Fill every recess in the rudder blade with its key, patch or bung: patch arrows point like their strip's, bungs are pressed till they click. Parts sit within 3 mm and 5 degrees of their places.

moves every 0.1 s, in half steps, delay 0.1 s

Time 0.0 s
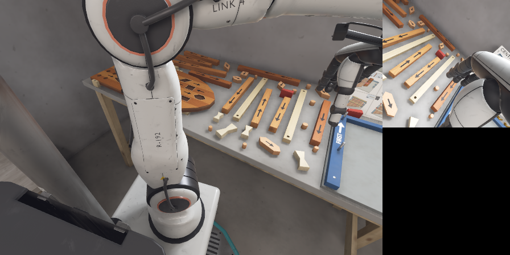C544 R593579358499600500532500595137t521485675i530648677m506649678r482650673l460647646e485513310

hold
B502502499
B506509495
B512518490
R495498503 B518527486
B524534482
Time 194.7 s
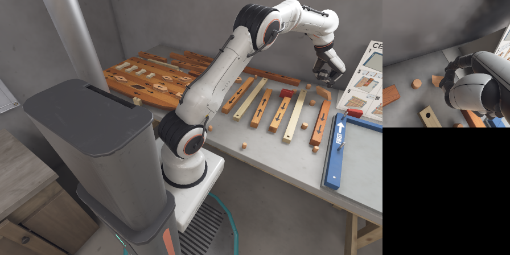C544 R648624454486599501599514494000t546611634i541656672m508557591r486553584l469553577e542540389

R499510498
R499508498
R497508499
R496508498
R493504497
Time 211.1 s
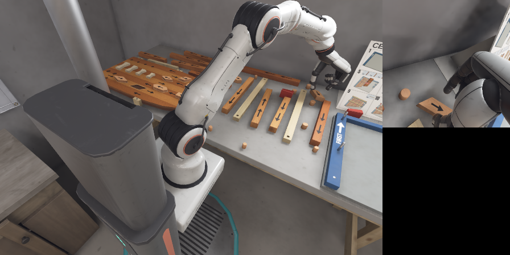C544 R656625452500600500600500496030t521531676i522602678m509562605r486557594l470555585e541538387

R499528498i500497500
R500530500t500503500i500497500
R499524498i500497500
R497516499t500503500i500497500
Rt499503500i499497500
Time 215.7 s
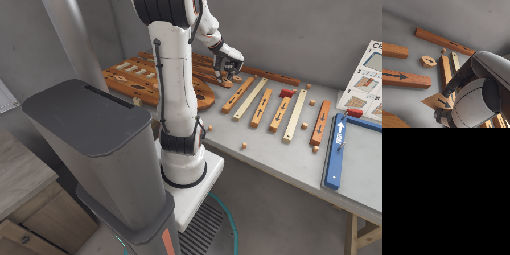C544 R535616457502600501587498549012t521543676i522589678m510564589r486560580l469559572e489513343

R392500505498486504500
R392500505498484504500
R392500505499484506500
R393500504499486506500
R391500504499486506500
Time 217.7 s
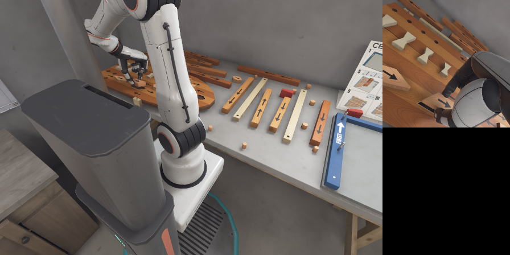C544 R428620463501600500555499584012t521543676i522589678m510564589r486560580l469559572e479515362

hold
R502500499
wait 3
R504498500
hold
R504500500
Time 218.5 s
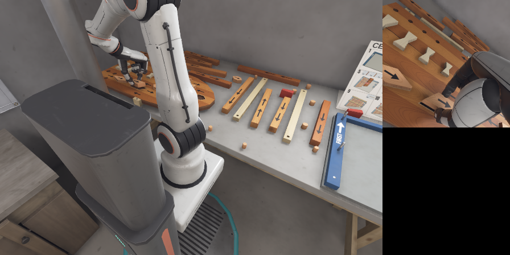C544 R427620463500600500555500584012t521543676i522589678m510564589r486560580l469559572e479515363

hold
hold
hold
R502500499
R502504499
R502508499500498500500
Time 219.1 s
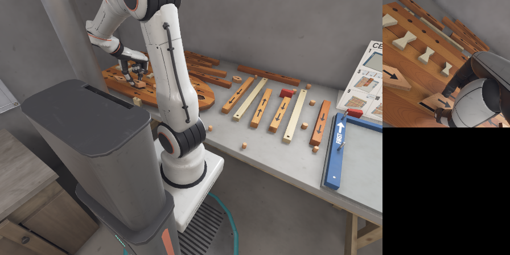C544 R428621463500600500555500584012t521543676i522589678m510564589r486560580l469559572e479515363

R502508499
R503506501
R502506499
R502504499
R502504499
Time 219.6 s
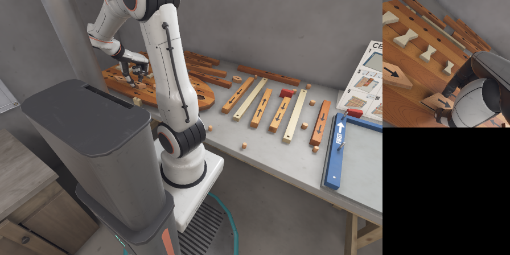C544 R428623463500600500554500584012t521543676i522589678m510564589r486560580l469559572e479515363

R502504499
R502504499
R502502499
hold
hold
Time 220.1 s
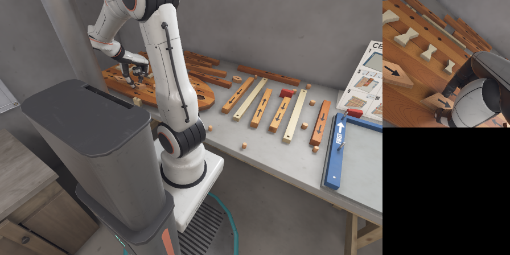C544 R428624463500600500554500584012t521543676i522589678m510564589r486560580l469559572e478515364

R502500499t501510498i501491498r500501500
R502502499t500503499i500497499
Rt500499500i500501500r500499500
Rt500498500i500501500r500499500
Rt500498500i500502500
R502496499t500498500i500502500
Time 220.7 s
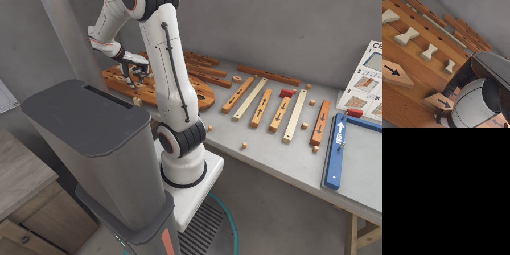C544 R428625463500600500554500584015t521541677i522591678m510564589r486560580l469559572e478515364

R502490499t500495500i500506500m500499502r500500502l500499502
R502480499i500505500m500500503r500497504l501497504
R502464499m499497510r500498508l501497507
R502452499m499497511l501499505
R502460499m500499509r500500504l500500503
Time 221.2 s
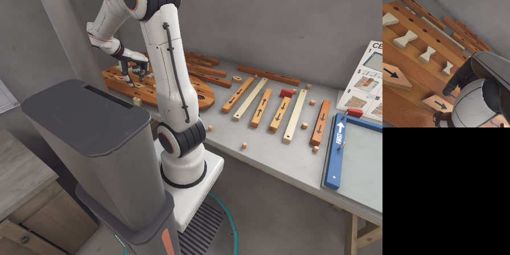C544 R428620463500600500554500584022t521536677i522597678m509562594r486557585l469556577e479515362

R502478499m500502505r500500503l500500502
R502490499m500501503r500500503l500500502
Rm500501503r500500503l501500502
Rr499500503l501500502
Rr499500503l500500502
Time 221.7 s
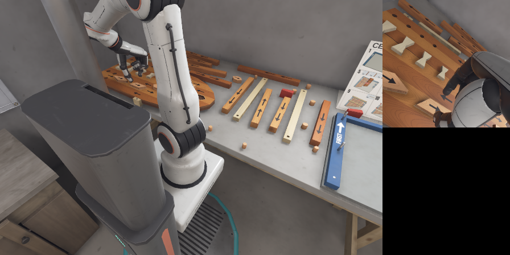C544 R428615463500600500554500584022t521536677i522598678m509561604r486557591l469556581e481514361

Rr500500502l500500502
hold
hold
B496501500
B484502500
B470504499
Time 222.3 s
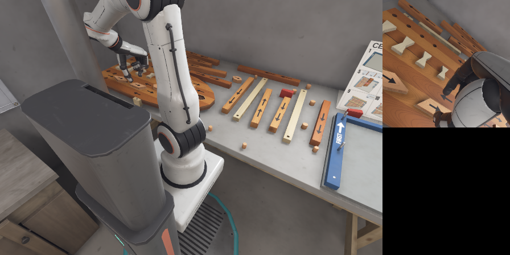C544 R428615463500600500554500584023t521536677i522598678m509562605r486557594l469556584e480514360

B464505499
B469505500
B482503500
hold
hold
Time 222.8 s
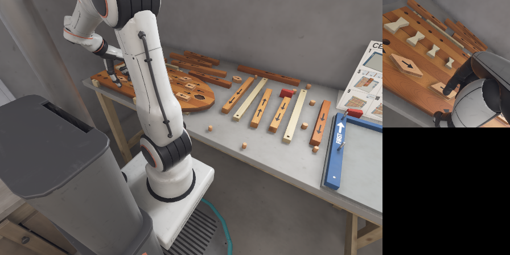C544 R417615451500600500554499584023t521536677i522598678m509562605r486557594l470556584e470514349

R504500502
hold
hold
hold
R508498502t500498500i499501500
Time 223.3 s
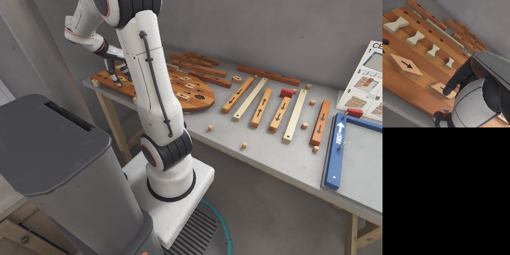C544 R418615452500600500554500584023t521536677i522598678m509562605r486557594l470556584e471514349

R519498504t500493500i499507500
R545498511500502500500t500492500
R571500518500504500500
R592500524500504500500i500502500
R602498529500504500500
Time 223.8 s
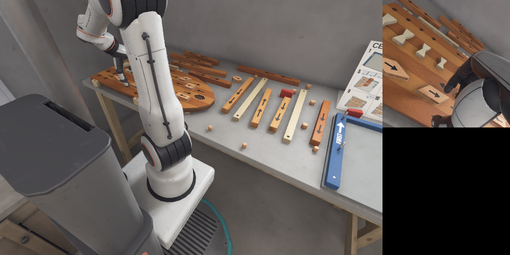C544 R430615455500600499555501583034t521528677i521604678m509562605r486557594l470556584e473514348

R604498528502506499500
R604498528502506499500
R604498528502506499500
R607498529503506498500
R607498529503506498500
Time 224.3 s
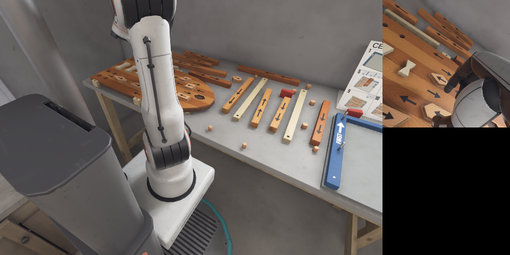C544 R458615463499600499559502581035t521528677i521605678m509562605r486557594l470556584e478513343

R604498528
R607498529502506496500
R607498529502506496500
R607498529501506497500
R604498528501506497500
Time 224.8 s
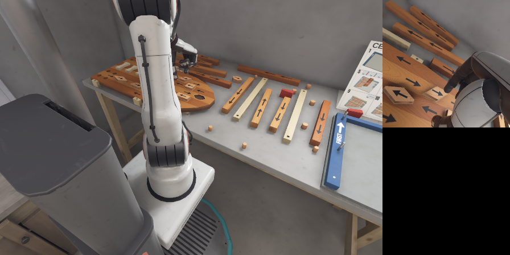C544 R487615471499600499562501578035t521528677i521605678m509562605r486557594l470556584e480513345

R605496530503506498500
R604498528503506498500
R606498527502506496500
R604498528
R605498530501506497500
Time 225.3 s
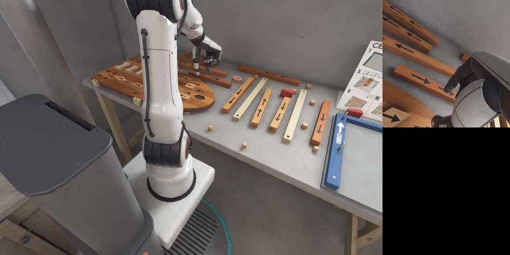C544 R515615479499600499566501575035t521528677i521605678m509562605r486557594l470556584e482514354

R605498530
R605498530503506498500
R604500528503506498500
R604510528502506496500
R601522528
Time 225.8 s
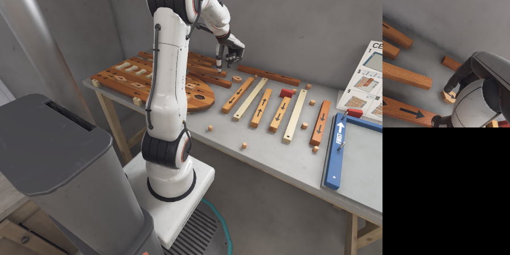C544 R541615486498600499569502572035t521528677i521605678m509562605r486557594l470556584e490518366

R583534522502504499500
R564538518502504499500
R535530511
R514516503
hold
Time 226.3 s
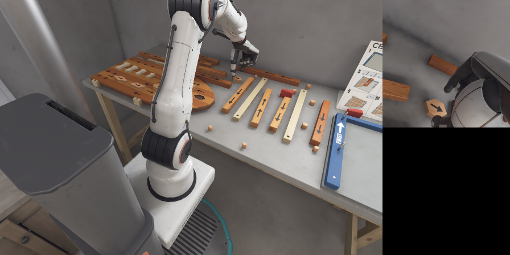C544 R562624492499600499571502570035t521528677i521605678m509562605r486557594l470556584e499524377

R500500500
hold
hold
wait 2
R498498497
hold
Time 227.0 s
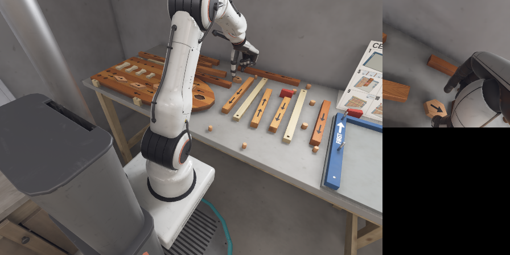C544 R562624492499600500571501570035t521528677i521605678m509562605r486557594l470556584e499524378

hold
R499498498
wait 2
R500508496502502499500t500506500i500495500
R498518494
R497528495t500505500i500494500
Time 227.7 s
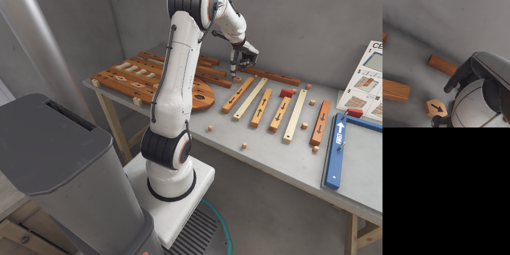C544 R562625492500600500572500570033t521529677i521604678m509562605r486557594l470556584e499524377

R498530497t500504500i500494500
R501526497t500504500i500494500
R501514497t500504500i500494500
R501506497t500504500i500494500
Rt500504500i500494500
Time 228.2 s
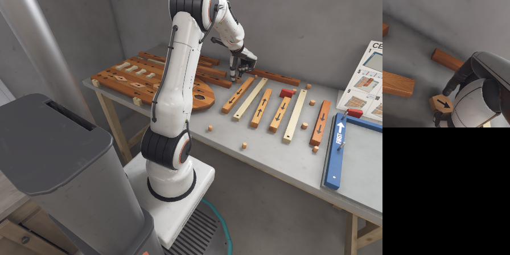C544 R561632492500600500572500569022t521536677i522596678m509562605r486557594l470556584e500525379

Rt501500500i500498500
Rt501505499i501494498m500500499r500500499
Rt501510498i501489497m500499495r500500496l501500496
Rt501514496i502487496
R499496498m500500495r500500496l501501496
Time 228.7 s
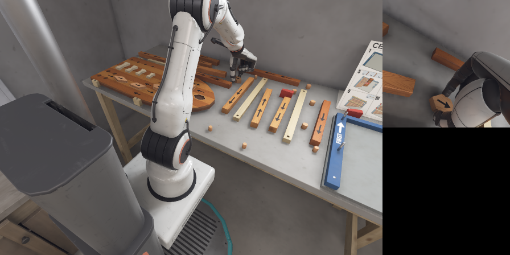C544 R561632491500600500572500569017t522538677i522591678m509562604r486557592l470556583e500525379

R499488498t501515496i502486496m500500495r500500496l501501496
R499476498r500500496
R500454496m500500496r500501496l500501497
R495436492m500500496r499501496l500501497
R478434476500496500500
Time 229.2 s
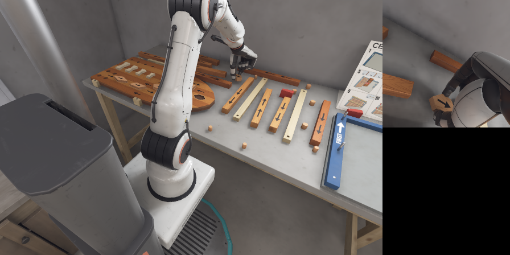C544 R561629491500600500572500569016t522539676i522591678m510562597r486557586l470557577e499524377

R460446459500494500500m500500496r499501496l500501497
R442468443500494500500
R428488430498492501500m500501497r500502498l500501498
R421500422498490501500
R420500421498490501500m499502499r500502499
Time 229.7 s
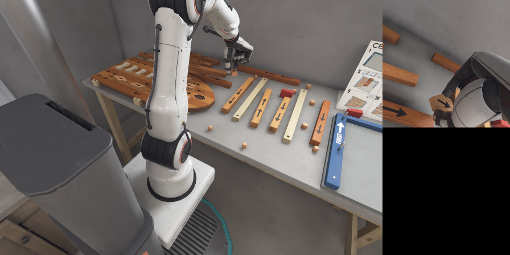C544 R551616482501600501569499572016t522539676i522591678m510562591r486558581l469559573e490517362

R421500422497490502500
R423500421497490502500
R421500422497490502500
R420500421498492504500
R421502422498492504500
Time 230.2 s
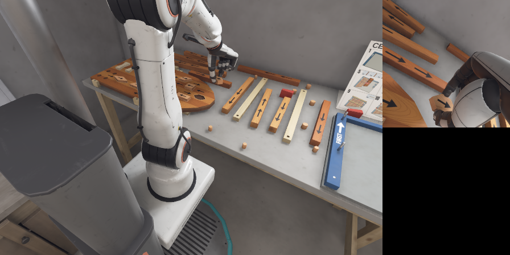C544 R527616459502600501562498579017t522539676i522591678m509564589r486560580l469559572e480513337

R423506426497490502500
R436514437497492502500
R450520452497494502500
R470520472
R487516487498498504500
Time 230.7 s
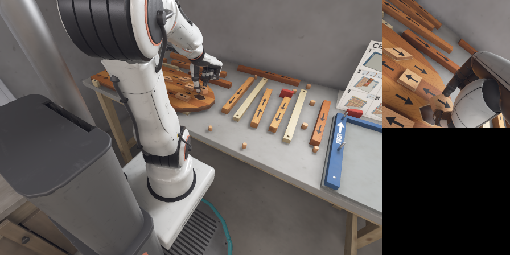C544 R509618441502600502556498583017t522539676i522591678m509564589r486560580l469559572e476516315

R496510498498498504500
hold
hold
hold
hold
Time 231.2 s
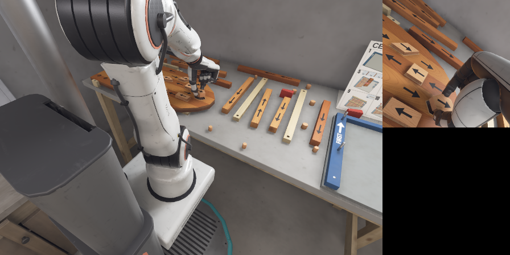C544 R507620440501600500555499584017t522539676i522591678m509564589r486560580l469559572e476517315

hold
hold
R502500499
Rt500514497r500501499
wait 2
R502502499
R502506499
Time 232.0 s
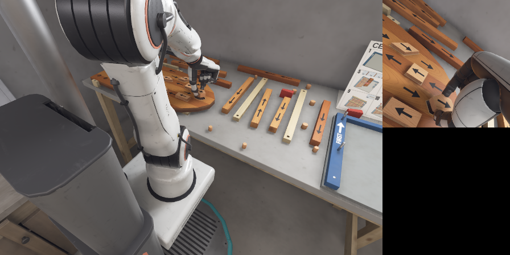C544 R507621440500600500555500584017t521539676i522591678m509564589r486561579l469559572e476517315

R499508498
R499510498
R501508497
R502506499
R500504500
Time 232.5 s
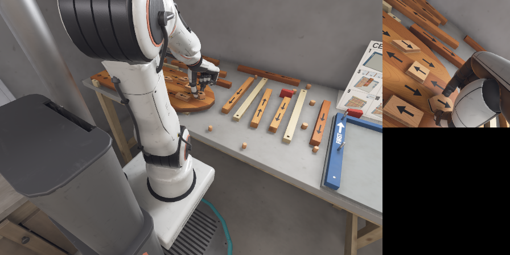C544 R507623439500600500555500584017t521539676i522591678m509564589r486561579l469559572e476516316

R500504500
R502504499
R502504499
R502504499
hold
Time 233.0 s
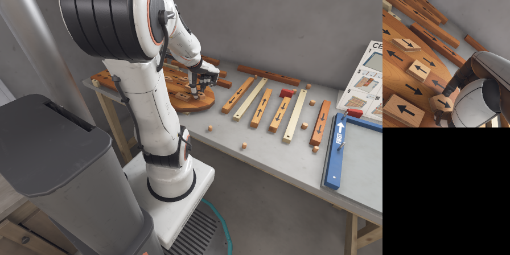C544 R507624439500600500555500584017t521539676i522591678m509564589r486561579l469559572e476516316

hold
hold
R500500500t501507499i501493499
Rt501500500i500499500
Rt500499500i500501500
R502500499t500498500i500501500
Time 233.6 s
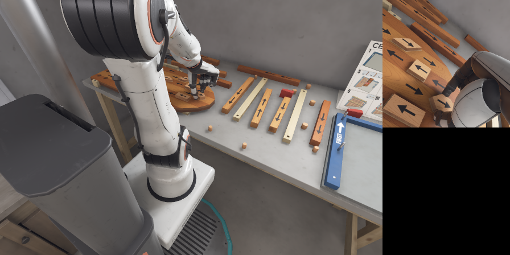C544 R507625440500600500555500584019t521538677i522592678m509564589r486561579l469559572e476516317

Rt500498500i500502500
Rt500498500i500502500
R500492500t500497500i500504500
R500480500
R501462497t500500499i500503500m500500503r500499502l500499502
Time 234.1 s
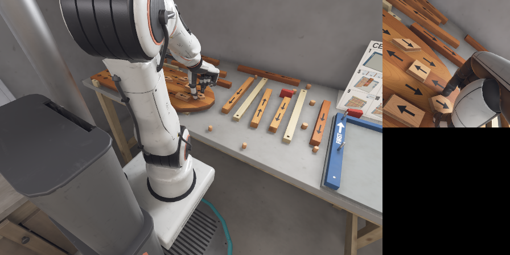C544 R507624440500600500555500584024t521534677i522596678m509564589r486561579l469559572e476516317

R501452497t500501500m500498510r500497509l501497508
R502460499m500497511r500499507l500498505
R501476502m500499505r500499503l501497505
R500492500m500500503r500500503l501498504
Ri499500500m500500503
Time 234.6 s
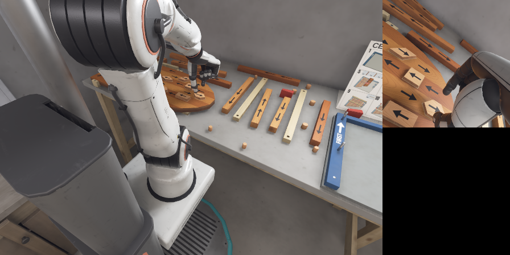C544 R507615440500600501555499584024t521535676i522598678m509561599r486559587l469555579e475517312

Rm500499505r499501504
Rm500500503r500500503l500500502
Rm500501503
Rr500499502l500501502
hold
Rr500499502
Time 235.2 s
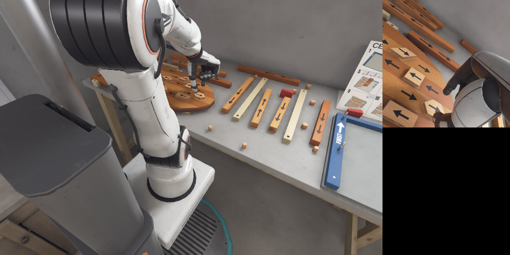C544 R507615440500600500555500584024t521535676i521599678m509561605r486558593l469555584e476517312

Rr500499501
Rt500495501i499507501l501500500
Rt500480503i499523502
Rt500463501i500539500
Rt500458498i501539497
Rt500470496i501525496
hold
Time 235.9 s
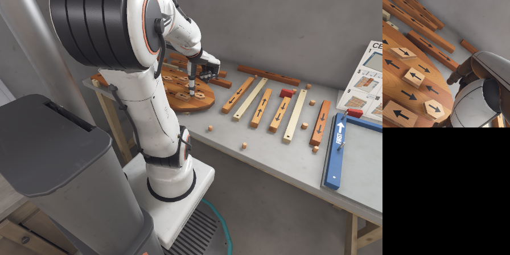C544 R507615440500600500555500584081t521498678i521638679m509562605r486557594l470555585e476517312

hold
hold
R505498497t500502501i500497501
R513498494t500508501i500492501
R528498489t500511501i500488501
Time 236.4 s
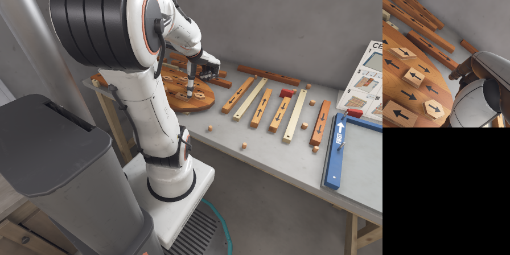C544 R507615439500600500555500584099t521484675i521646677m509562605r486557594l470555585e475517312

R545500481t500513501i500490500
R556500476i500494499
R562500474i500493499
R565498472i500490500
R565498472t500502498i500489500
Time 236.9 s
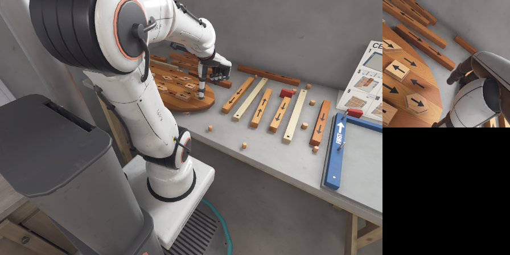C544 R519615434500600500555500584074t521501679i521630678m509562605r486557594l470555585e470518312

R565500475t500508500i500489500
R566500474t500511500i500489497
R565500472t500511500i500489490
R564500473t500510500i501488481
R564500473t500509499i502489483
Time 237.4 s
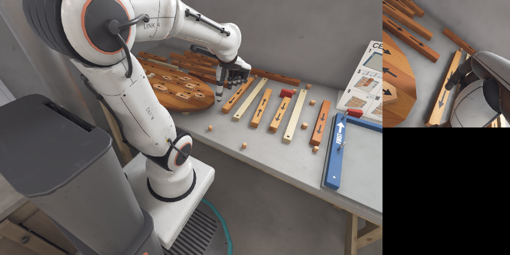C544 R536615427499600501555500584053t521511677i522610674m509562605r486557594l470555585e464517318

R565498472t500509494i501497491
R565500472t501510486i501497497
R564500473t501511480
R564500473t501511484
R564498473t499502499i500498499
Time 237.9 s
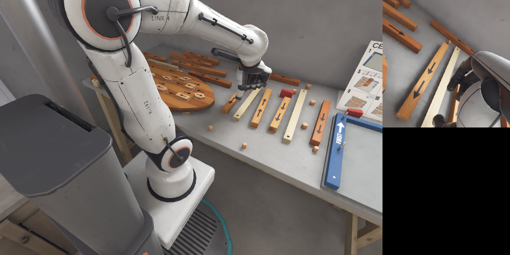C544 R554615420499600501555500584031t523529663i524599657m509562605r486557594l470555585e466515327

R564500473t500499500i500499500
R564500473t501501498
R564500473t501503495
R564500473t500501499i500498499
R562500474t500501500i500500499
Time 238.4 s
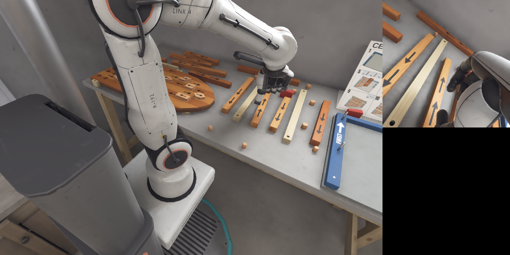C544 R572615412499600501555500584025t523534655i524598657m509562605r486557594l470555585e474513335

R564500473t500501500i500501500
R564498473
R564498473
R564500473
R562502474
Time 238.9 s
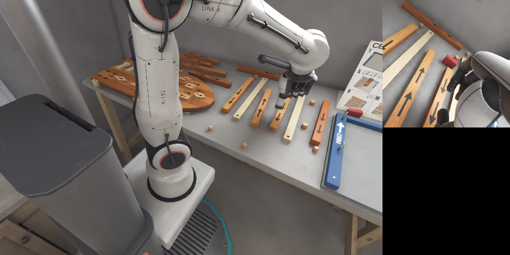C544 R589615405499600501555500584024t523535655i524598656m509562605r486557594l470555585e485513341

R562506474
R562516474
R561534473
R559548474
R551550479
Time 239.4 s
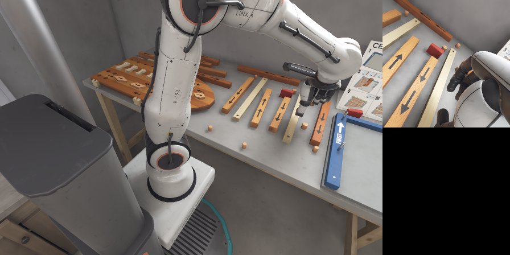C544 R607619398499600501555500584024t523535655i524598656m509562605r486557594l470555585e501516344

R540546484
R521532489500502496500
R507516496
hold
hold
